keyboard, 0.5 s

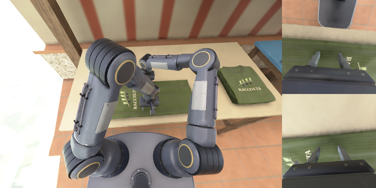R 34 686 501, 1 100 0, 100 -1 6, 60. L 47 684 303, 0 100 0, -100 0 -6, 60. Base. Camera 732, 0 86 52, 100 0 0

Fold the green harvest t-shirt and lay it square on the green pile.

R> f16 L> f17
